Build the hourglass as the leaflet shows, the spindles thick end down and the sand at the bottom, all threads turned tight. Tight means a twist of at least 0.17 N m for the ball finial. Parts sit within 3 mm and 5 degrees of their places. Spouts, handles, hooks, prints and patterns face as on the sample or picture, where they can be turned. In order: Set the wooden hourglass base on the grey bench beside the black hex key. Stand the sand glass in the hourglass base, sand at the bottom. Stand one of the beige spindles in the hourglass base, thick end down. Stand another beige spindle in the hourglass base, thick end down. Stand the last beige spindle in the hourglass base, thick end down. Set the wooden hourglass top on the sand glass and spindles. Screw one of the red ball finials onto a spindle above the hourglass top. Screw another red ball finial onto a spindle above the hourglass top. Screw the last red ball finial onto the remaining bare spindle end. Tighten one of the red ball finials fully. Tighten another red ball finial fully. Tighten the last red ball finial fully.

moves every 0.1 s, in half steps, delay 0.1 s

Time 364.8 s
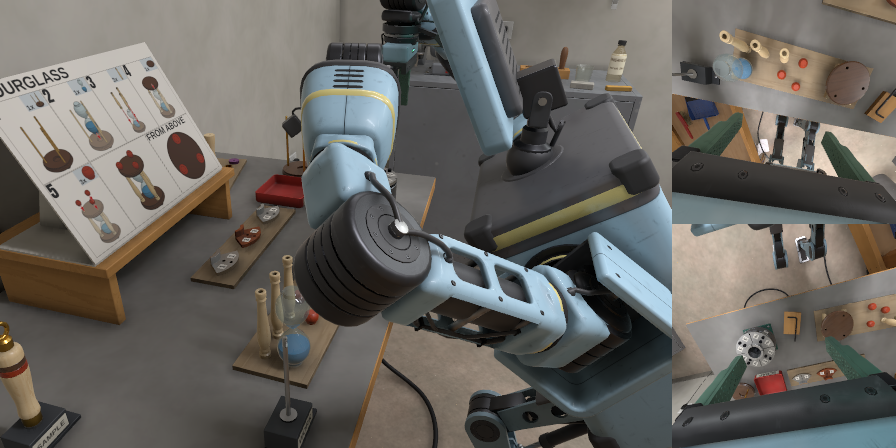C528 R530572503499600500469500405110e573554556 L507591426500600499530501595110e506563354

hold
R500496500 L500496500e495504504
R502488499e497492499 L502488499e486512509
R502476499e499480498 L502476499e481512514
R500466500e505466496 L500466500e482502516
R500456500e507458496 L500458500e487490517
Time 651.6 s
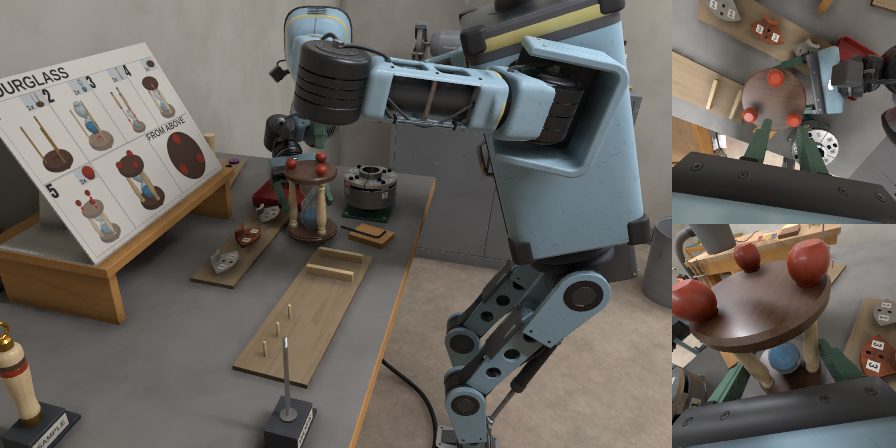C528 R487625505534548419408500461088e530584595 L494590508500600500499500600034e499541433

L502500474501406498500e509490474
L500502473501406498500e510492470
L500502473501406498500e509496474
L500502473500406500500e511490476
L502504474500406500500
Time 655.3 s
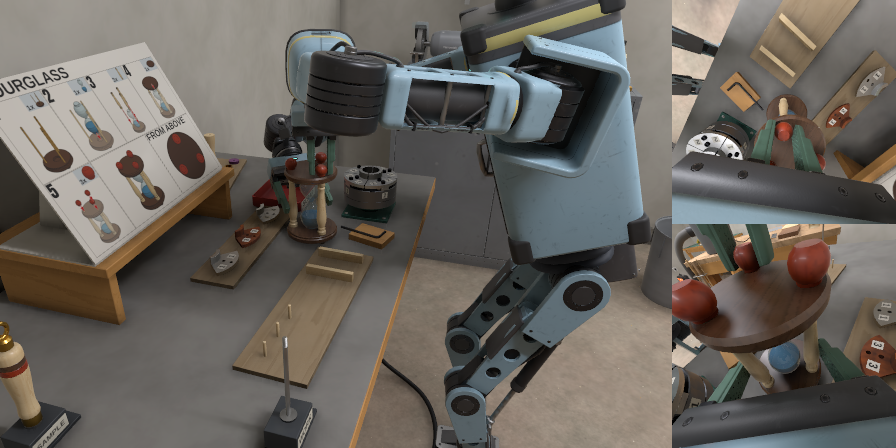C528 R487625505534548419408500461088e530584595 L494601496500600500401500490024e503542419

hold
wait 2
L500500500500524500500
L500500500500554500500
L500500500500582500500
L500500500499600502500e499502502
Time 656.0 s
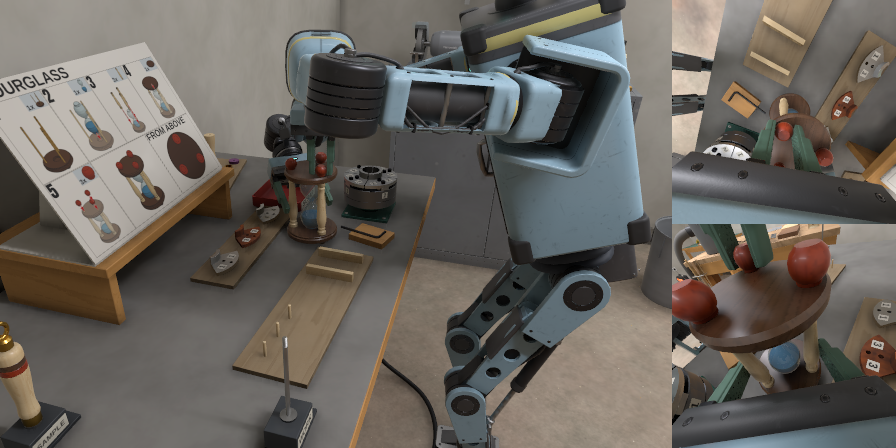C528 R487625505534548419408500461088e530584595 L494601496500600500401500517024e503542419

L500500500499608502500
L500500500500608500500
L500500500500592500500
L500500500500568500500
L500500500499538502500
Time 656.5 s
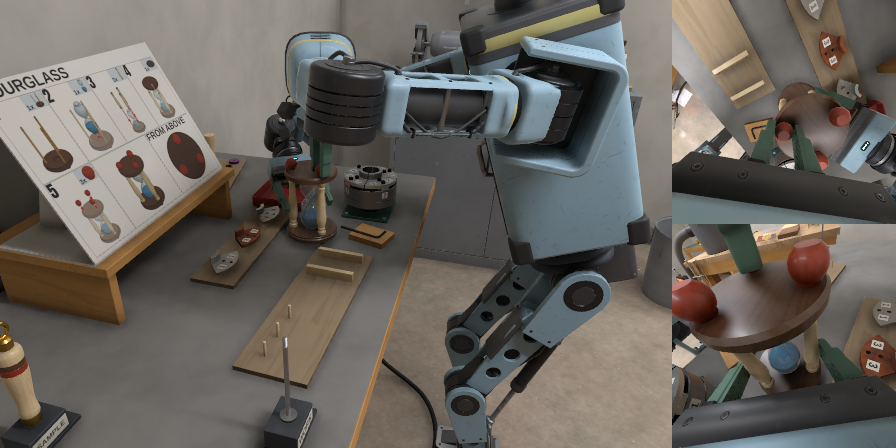C528 R487625505534548419408500461088e530584595 L494601496500600500453500588024e503544419

hold
L500500500500502500500
hold
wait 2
L500500500500510500500e500494503
L500500500500516500500
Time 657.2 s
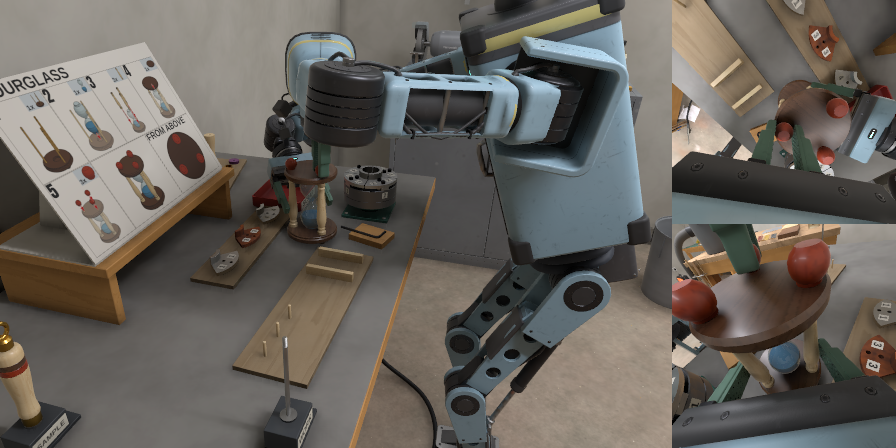C528 R487625505534548419408500461088e530584595 L494601496500600500463500593023e503545419

L500500500500512500500
hold
hold
hold
hold
L500500500500508500500
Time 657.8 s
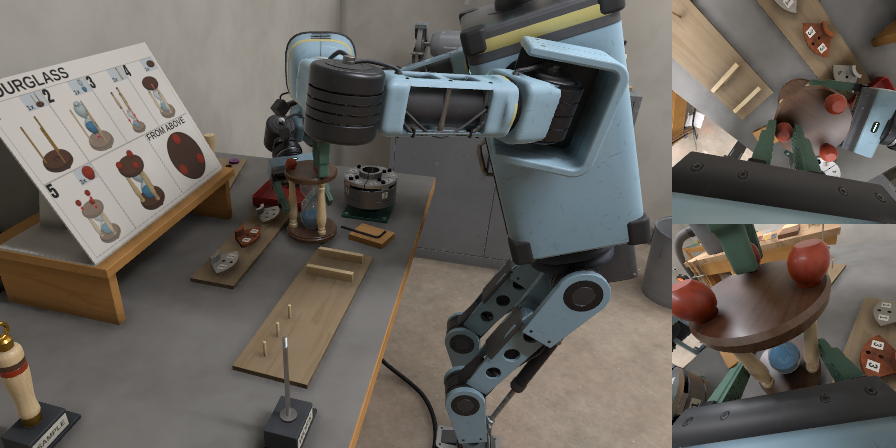C528 R487625505534548419408500461088e530584595 L494601496500600500470500596023e503544419

L500500500500516500500
L500500500500514500500
hold
hold
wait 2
L500500500500510500500
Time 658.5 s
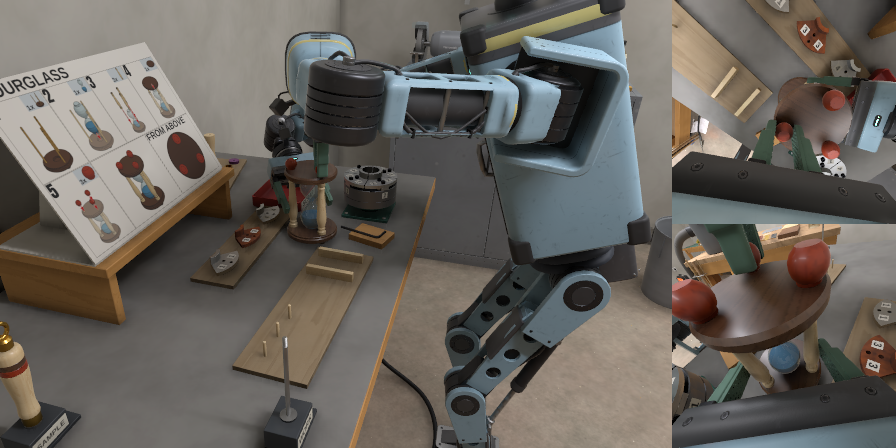C528 R487625505534548419408500461088e530584595 L494601496500600500478500598023e503545419

L500500500500516500500
L500500500500512500500
hold
hold
hold
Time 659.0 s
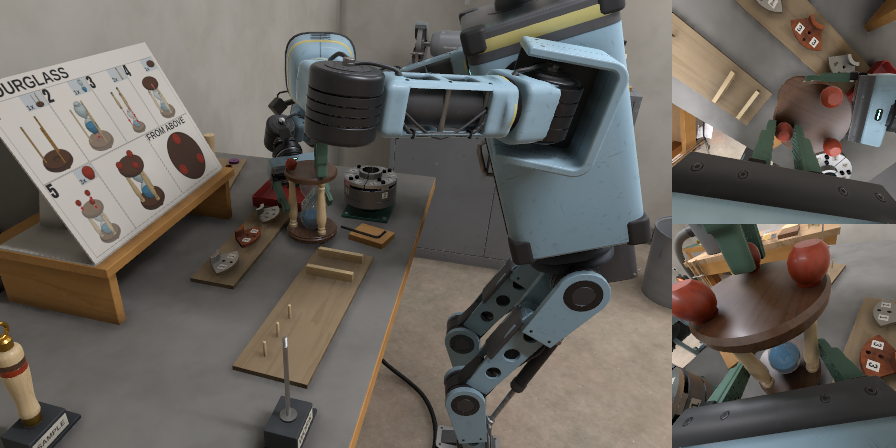C528 R487625505534548419408500461088e530584595 L494601496500600500485500599023e503545419

L500500500500504500500
L500500500500510500500
L500500500500516500500
L500500500500514500500
hold
hold
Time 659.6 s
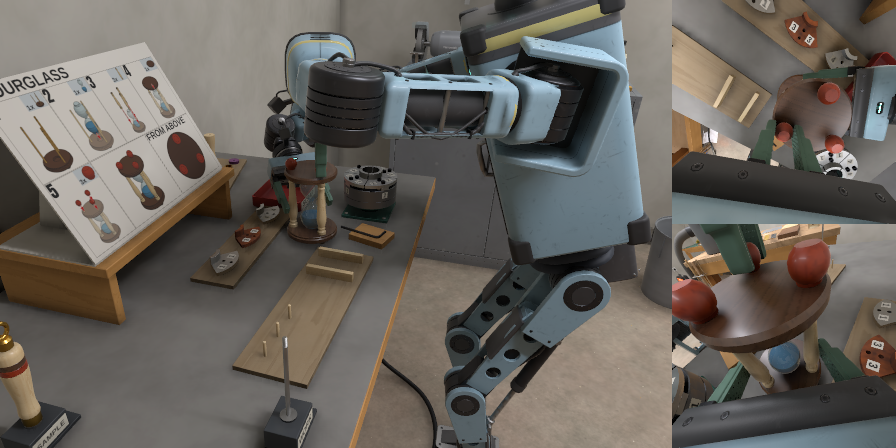C528 R487625505534548419408500461088e530584595 L494601496500600500493500600024e503545419

hold
hold
L500500500500510500500
L500500500500516500500
L500500500500512500500
hold
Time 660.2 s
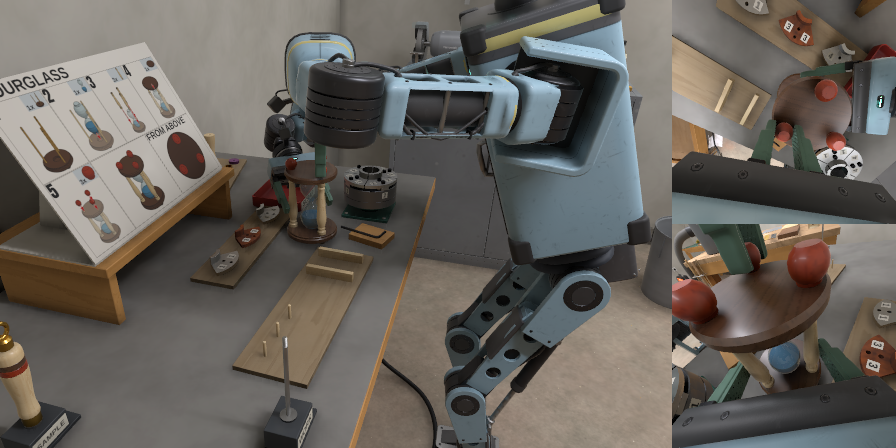C528 R487625505534548419408500461088e530584595 L494601496500600501500499600024e503545419

hold
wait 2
L501500498499510502500
L501500498499518502500
L500500500498514499500
L500500500
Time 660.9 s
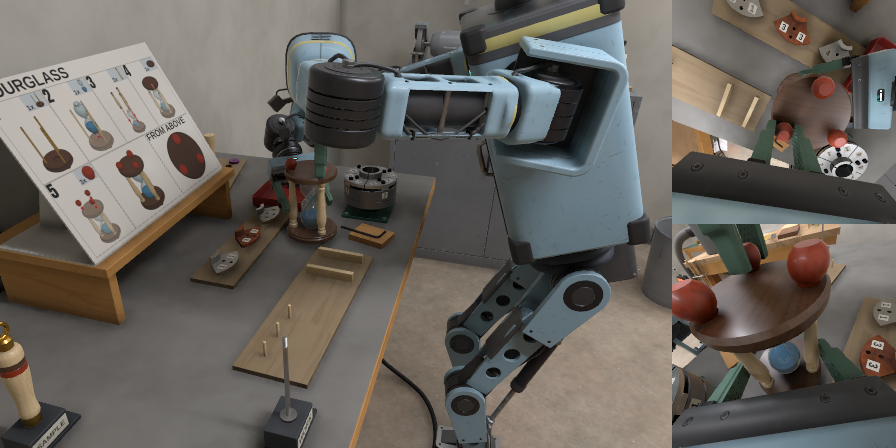C528 R487625505534548419408500461088e530584595 L494601496499600500508500600024e503545419

hold
hold
hold
L500500500500508500500
L500500500500516500500
L500500500500512500500
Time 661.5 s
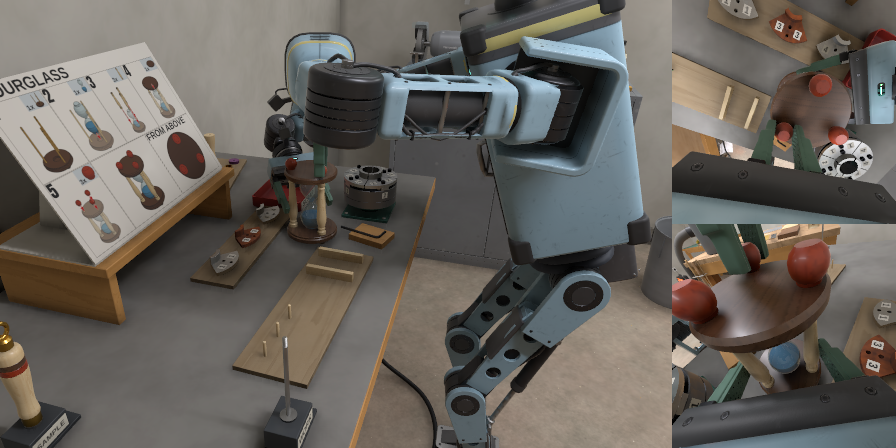C528 R487625505534548419408500461088e530584595 L494601496500600500514500599024e503546419

hold
L500500500500502500500
hold
hold
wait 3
R500500500500500500522 L500500500500500500522
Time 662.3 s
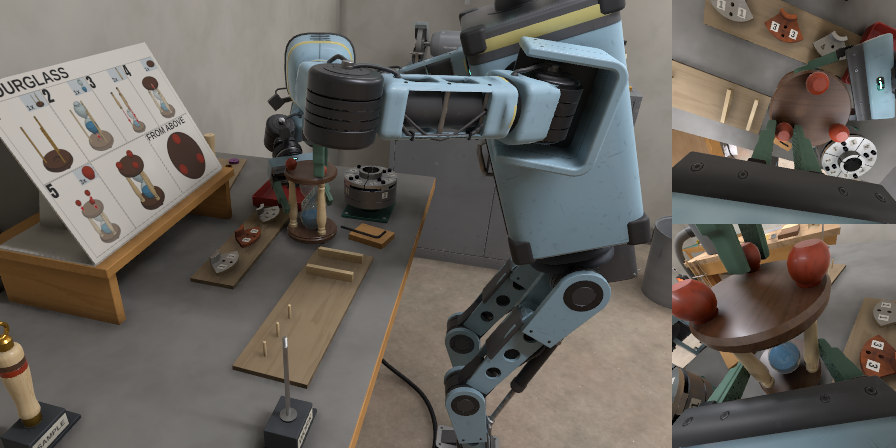C528 R487625505534548419408500461088e530584595 L494601496500600500518500598023e503546419

hold
hold
hold
hold
R495494511 L500492500
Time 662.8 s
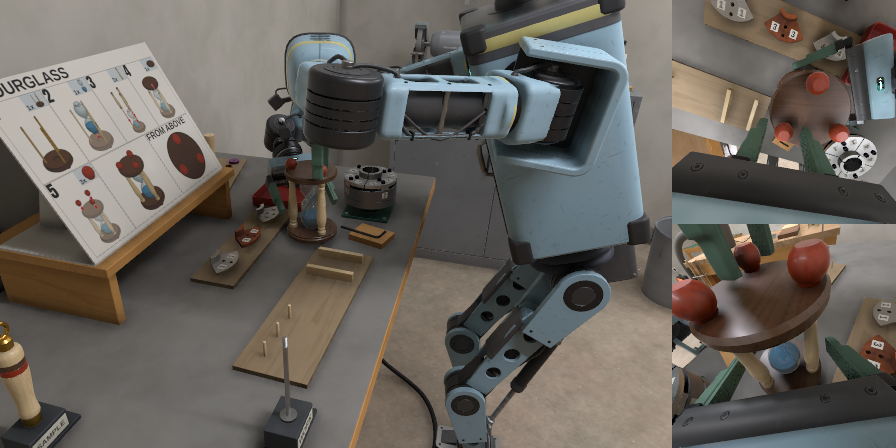C528 R487625505534548419408500461110e530584595 L494601496500600500518500598045e503546419

R489486524 L500480500e502484501
R480472547 L500458500e504472498
R473460567 L500440500
R466452580 L500430500
R468452578 L502430501
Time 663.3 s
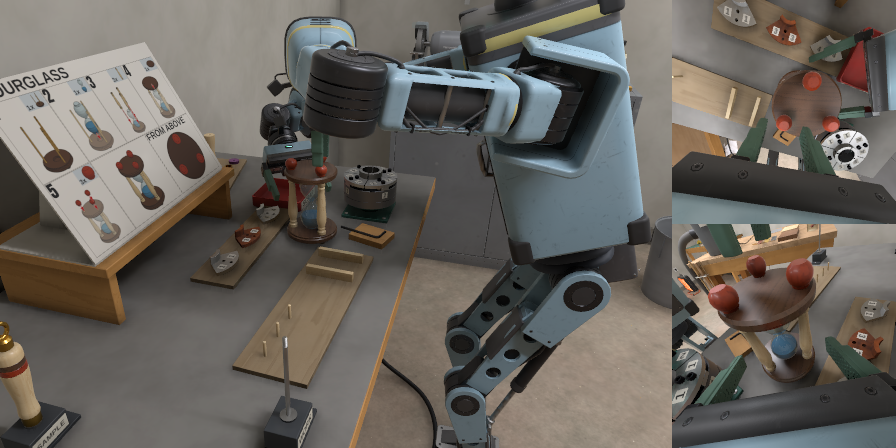C528 R483619515534548419408500461110e530580599 L494592495500600500518500598045e503541419

R474462563 L500444500
R483476540 L500466500
R491488518 L501484498
R496496505
hold
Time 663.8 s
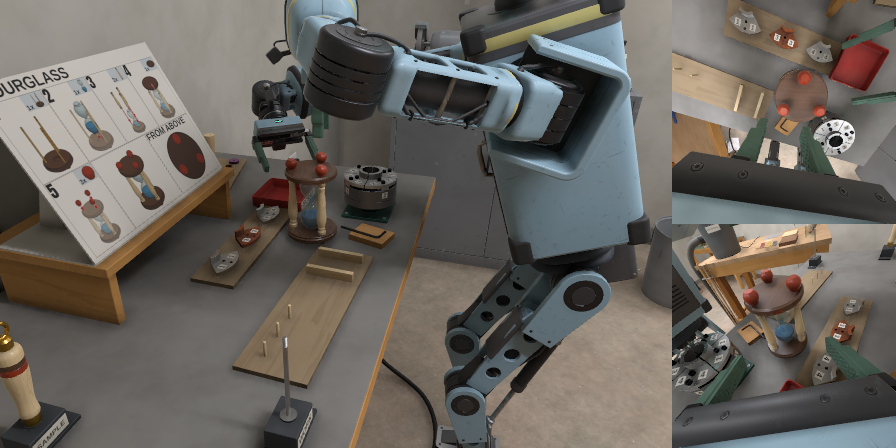C528 R477611530534548419408500461110e529575603 L494580496500600500518500598045e504535420

hold
hold
R500500500
hold
hold
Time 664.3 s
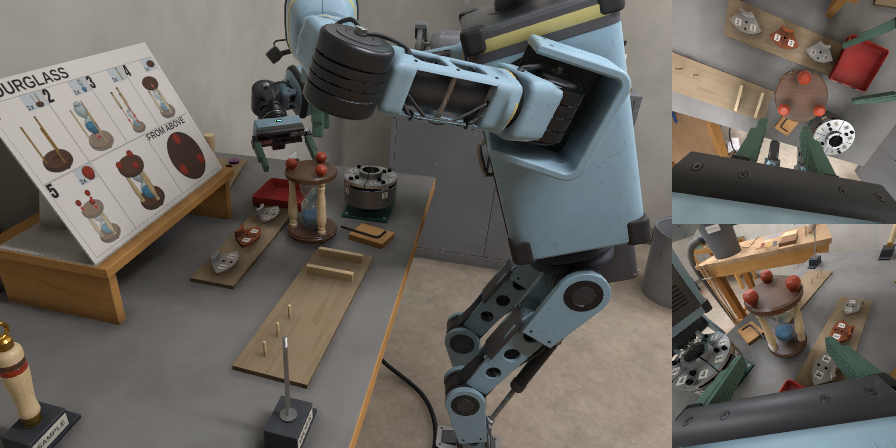C528 R477610530534548419408500461110e529575603 L494580495500600500518500598045e504535420

hold
hold
hold
hold
hold
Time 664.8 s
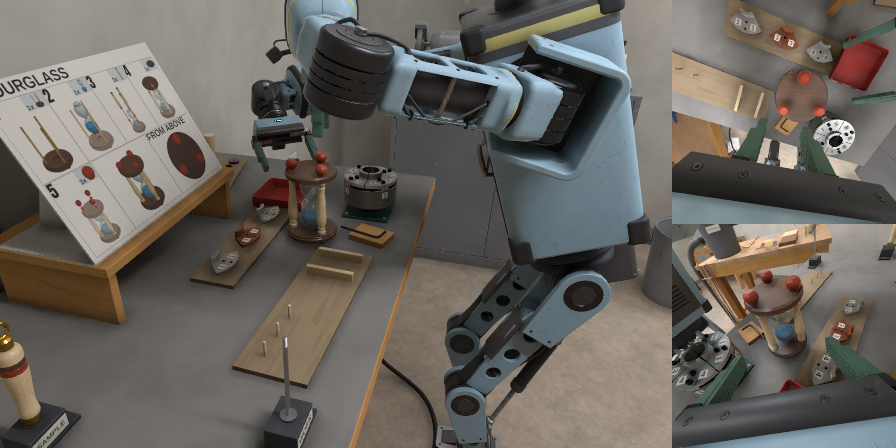C528 R477610530534548419408500461110e529575603 L494580495500600500518500598045e504535420

done
